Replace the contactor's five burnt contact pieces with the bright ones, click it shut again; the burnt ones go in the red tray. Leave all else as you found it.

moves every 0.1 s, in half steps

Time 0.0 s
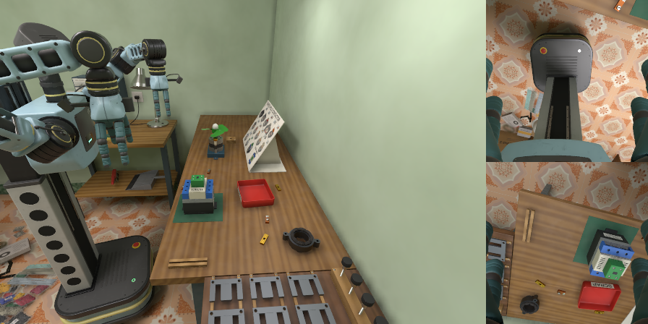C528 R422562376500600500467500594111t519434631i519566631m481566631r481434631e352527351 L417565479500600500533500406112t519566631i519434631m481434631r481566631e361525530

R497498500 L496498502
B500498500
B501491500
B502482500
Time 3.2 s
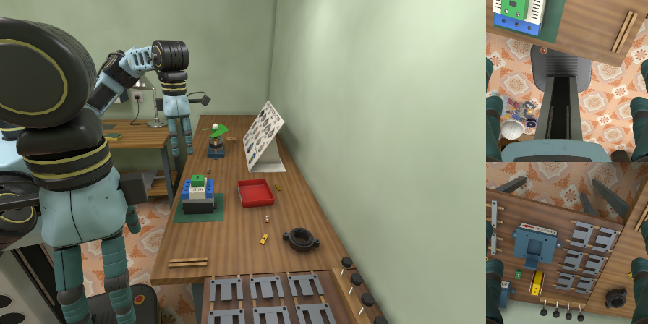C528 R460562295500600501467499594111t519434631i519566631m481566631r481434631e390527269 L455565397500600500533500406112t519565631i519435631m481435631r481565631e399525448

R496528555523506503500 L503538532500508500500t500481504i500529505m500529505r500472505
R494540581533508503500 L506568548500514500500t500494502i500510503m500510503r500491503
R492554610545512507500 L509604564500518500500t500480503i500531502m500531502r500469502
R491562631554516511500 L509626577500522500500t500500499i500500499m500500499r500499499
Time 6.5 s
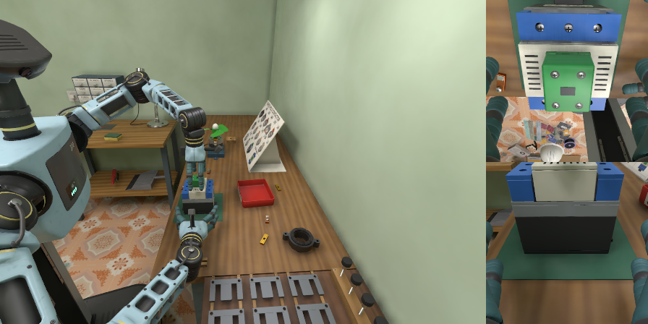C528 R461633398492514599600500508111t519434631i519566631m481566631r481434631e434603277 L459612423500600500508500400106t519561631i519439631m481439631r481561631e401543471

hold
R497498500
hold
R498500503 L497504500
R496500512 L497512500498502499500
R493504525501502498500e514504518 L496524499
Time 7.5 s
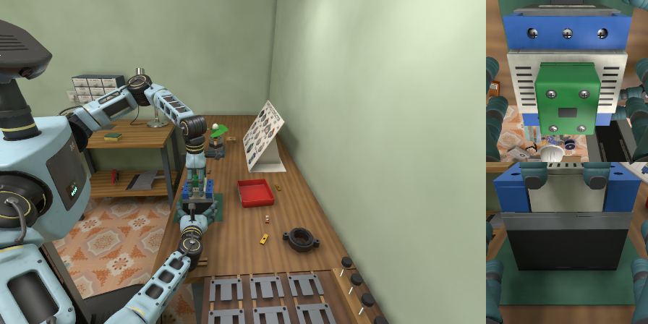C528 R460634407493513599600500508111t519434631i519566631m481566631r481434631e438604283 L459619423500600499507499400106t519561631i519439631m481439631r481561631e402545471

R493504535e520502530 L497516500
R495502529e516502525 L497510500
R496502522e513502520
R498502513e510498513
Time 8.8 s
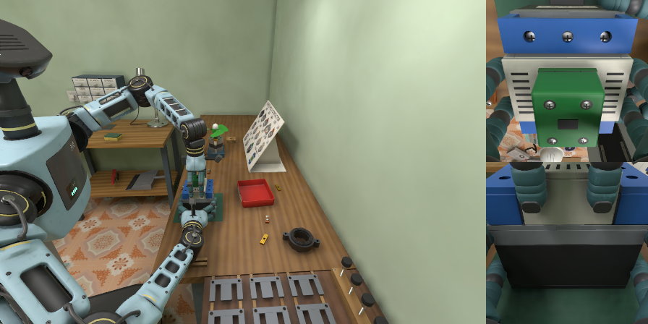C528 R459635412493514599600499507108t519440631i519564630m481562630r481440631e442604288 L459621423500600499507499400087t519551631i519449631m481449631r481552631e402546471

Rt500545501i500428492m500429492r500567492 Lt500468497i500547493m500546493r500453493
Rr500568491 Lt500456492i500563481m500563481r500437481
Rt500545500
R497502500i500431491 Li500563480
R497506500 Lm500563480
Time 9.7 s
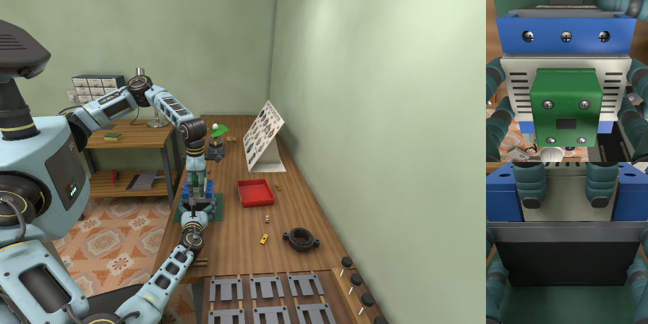C528 R460635412493513599600499507104t519440631i519561632m481560632r481441632e442604288 L459621423500600499507499400082t519549631i519450631m481450631r481549631e403546471

L499490502
L499484502
L499476502
L499474502
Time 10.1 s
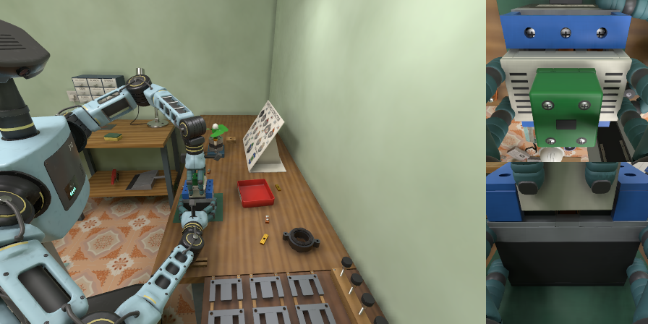C528 R460635412493513599600499507104t519441631i519561632m481560632r481441632e442604288 L459618423500600499507499400082t519549631i519450631m481450631r481549631e402546471

L499478502
L499478502
L499474502
L500468503
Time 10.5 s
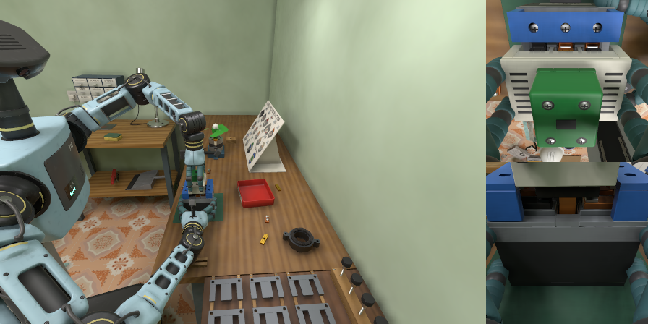C528 R460635412493513599600499507104t519440631i519561632m481560632r481441632e442604288 L458614423500600499507499400082t519549631i519450631m481450631r481549631e401544471

L500466503
L500470503
L499478502
L500486500
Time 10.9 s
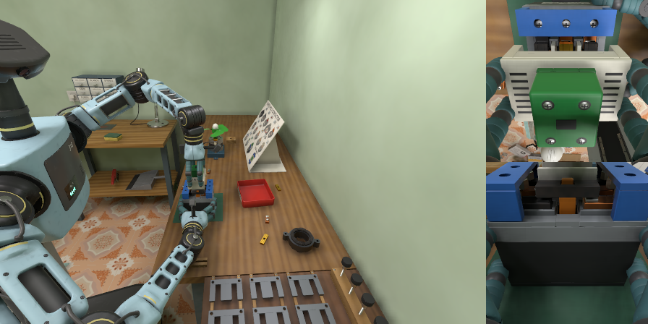C528 R460635412493513599600499507104t519440631i519561632m481560632r481441632e442604288 L458610423500600499507499400082t519549631i519450631m481450631r481549631e400543471

hold
hold
L500500503
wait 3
L500500503
L502500504
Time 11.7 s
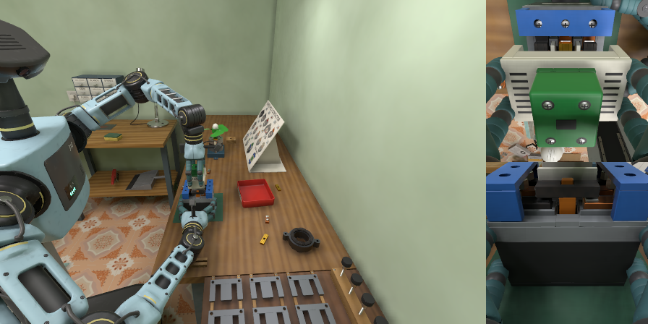C528 R460635412493513599600499507104t519440631i519561632m481560632r481441632e442604288 L459609423500600499507499400082t519549631i519450631m481450631r481549631e400543471

hold
hold
hold
L500492510
L501484521
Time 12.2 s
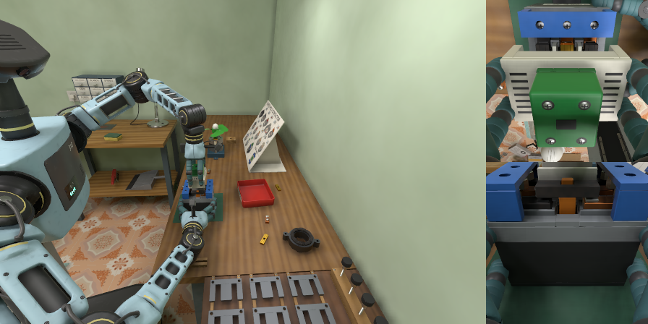C528 R460635412493513599600499507104t519440631i519561632m481560632r481441632e442604288 L459609423500600499507499400082t519549631i519450631m481450631r481549631e400543471

L510482550e484494515
L515486582
L526492615502500501500
L528496635
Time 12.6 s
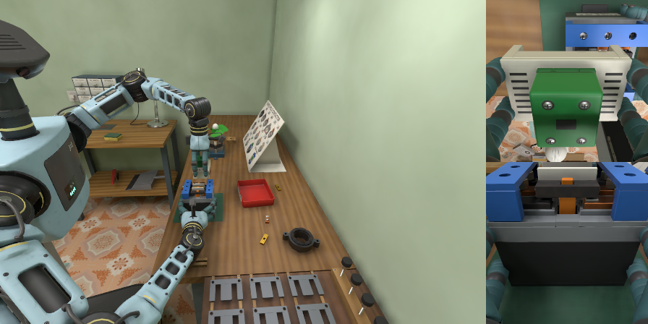C528 R460635412493513599600499507104t519440631i519561632m481560632r481441632e442604288 L462606437500600499507499400082t519549631i519450631m481450631r481549631e397543475

L526508628
L522522610503500500500
L517554581
L514586558
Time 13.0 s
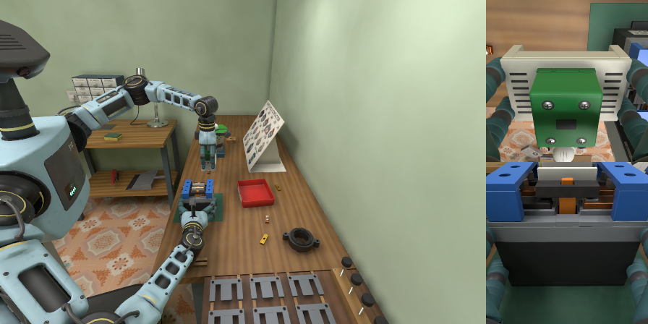C528 R460635412493513599600499507104t519440631i519561632m481560632r481441632e442604288 L465610453500600500507500400082t519548631i519450631m481450631r481549631e395547480

L508616536e513546510
L504628521e516548505
L500616510e517540501
L499590504
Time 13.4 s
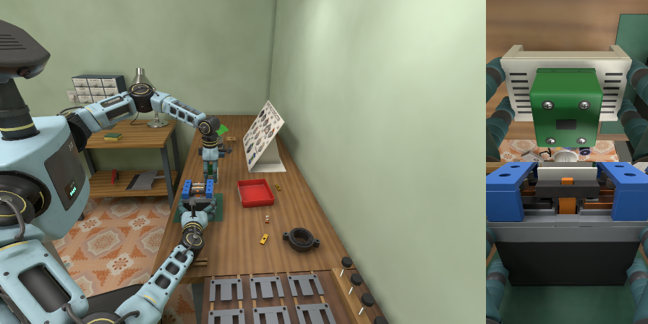C528 R460635412493513599600499507104t519440631i519561632m481560632r481441632e442604288 L467631458499600500507500400082t519548631i519450631m481450631r481549631e397555481

L499558502
L499534502
L500520500
L500516500
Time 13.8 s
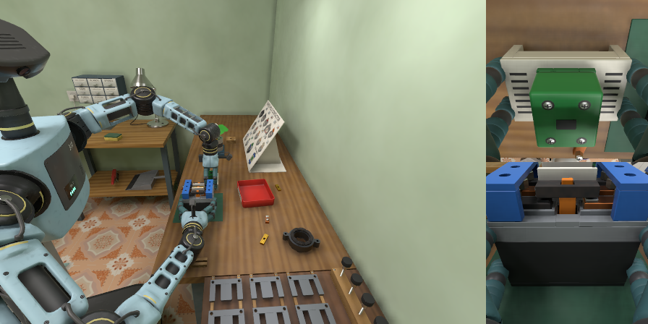C528 R460635412493513599600499507104t519440631i519561632m481560632r481441632e442604288 L466638458500600501507501400082t519548631i519450631m481450631r481549631e398558481

L500514500
L500512503
L500508503
hold
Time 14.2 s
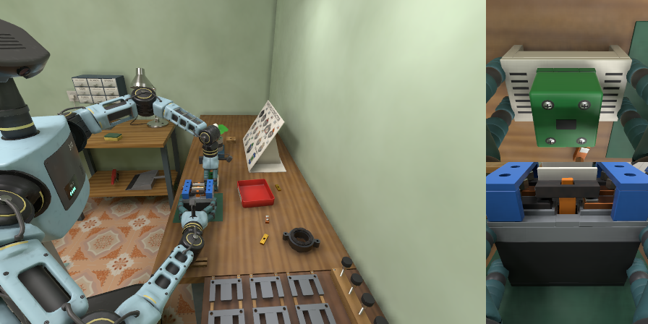C528 R460635412493513599600499507104t519440631i519561632m481560632r481441632e442604288 L466639458500600500507500400082t519549631i519450631m481450631r481549631e398559481

L500502500
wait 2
Lt500478499i500535497m500535497r500467497
Lt500501500i500501500m500501500r500501500
Lt500502500i500498500m500498500r500502500
Lt500504500i500496500m500496500r500504500
Lt500510500i500490500m500490500r500510500
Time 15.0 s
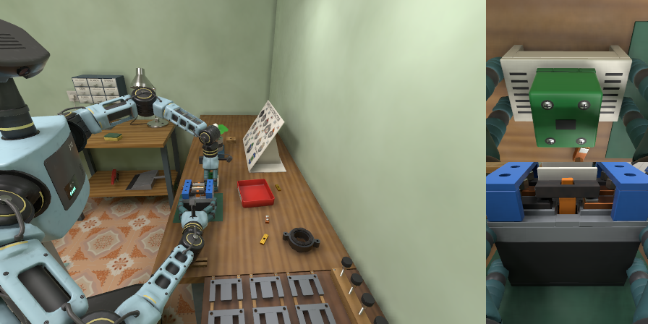C528 R460635412493513599600499507104t519440631i519561632m481560632r481441632e442604288 L467639458500600500507500400088t519551631i519447631m481447631r481552631e399559481

Lt500512500i500489500m500489500r500511500
Lt500507500i500494500m500494500r500507500
Li500499500r500502500
L499498502t500499500m500501500
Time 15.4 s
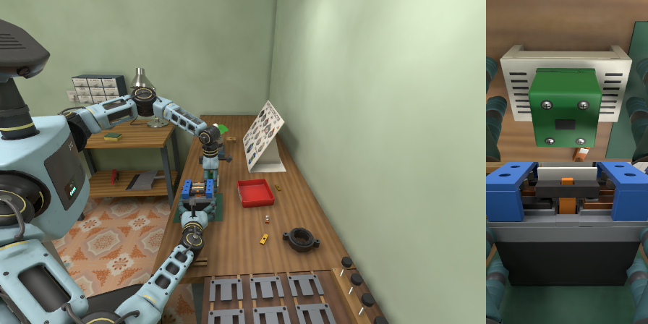C528 R460635412493513599600499507104t519440631i519561632m481560632r481441632e442604288 L467640458500600501507501400107t519562631i519438631m481438631r481561631e399559481

L499492502
L499482502
L500472503
L499460502
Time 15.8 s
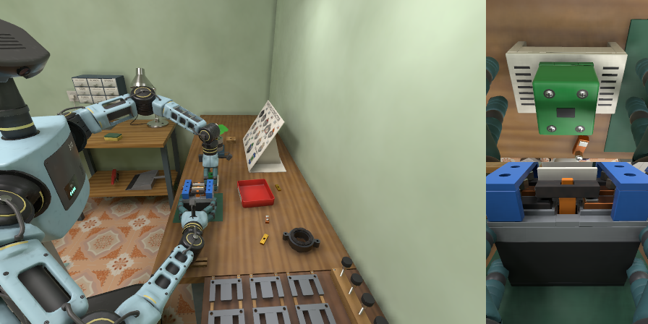C528 R460635412493513599600499507104t519440631i519561632m481560632r481441632e442604288 L466636458500600501507501400106t519561631i519439631m481439631r481561631e398558482

L500448500
L498428496
L494404491
L486396479
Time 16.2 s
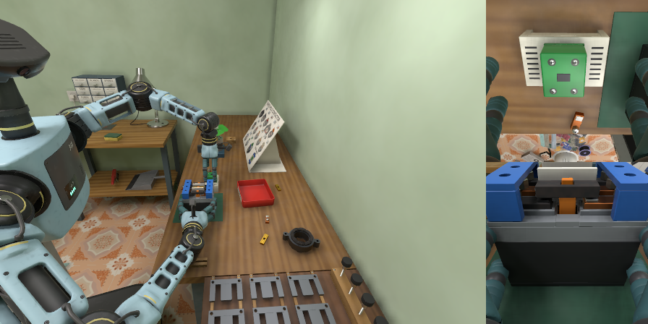C528 R460635412493513599600499507104t519440631i519561632m481560632r481441632e442604288 L466626458500600501507501400106t519561631i519439631m481439631r481561631e396554482

L475404466e481452495
L461430443
L448460420499500502500
L436484396
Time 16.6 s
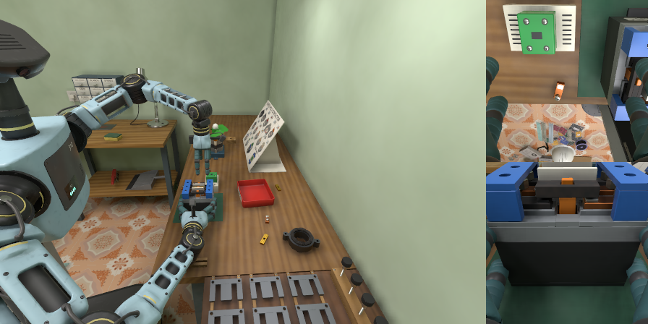C528 R460635412493513599600499507104t519440631i519561632m481560632r481441632e442604288 L459612447500600501507501400106t519561631i519439631m481439631r481561631e392546482

L425496380
L424502379
L429508388e510476477
L444514412e511482478
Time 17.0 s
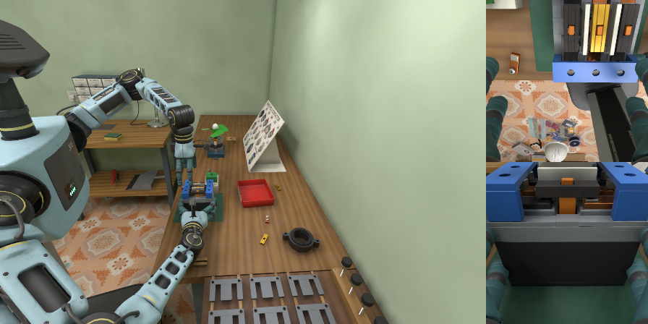C528 R460635412493513599600499507104t519441631i519561632m481560632r481441632e442604288 L449612430500600501507501400106t519561631i519439631m481439631r481561631e393542479

L462520441e511488483
L479520469
L491514488497500500500
hold
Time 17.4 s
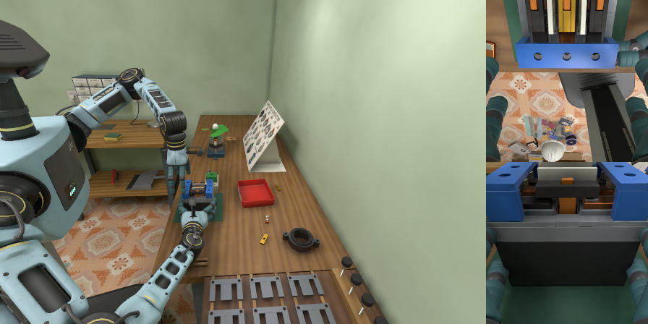C528 R460635412493513599600499507104t519440631i519561632m481560632r481441632e442604288 L444615422500600500507500400106t519561631i519439631m481439631r481561631e394541477

hold
hold
L499508502t500499500i500501500m500501500
L499518502t500495502i500507502m500507502r500494502
L500530503t500499500i500501500m500501500r500499500
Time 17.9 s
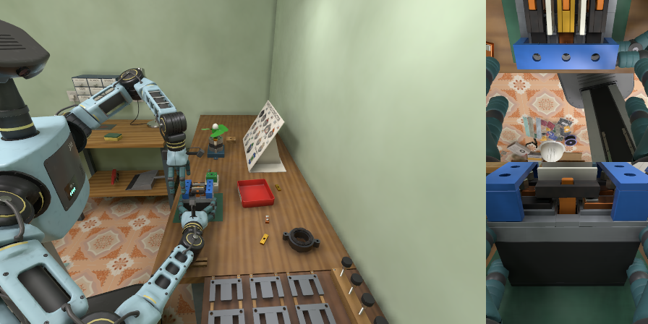C528 R460635412493513599600499507104t519440631i519561632m481560632r481441632e442604288 L444616421500600500507500400103t519560631i519440631m481440631r481560632e395541477

L500536503499498502500
L500536503
L499530502
L499520502
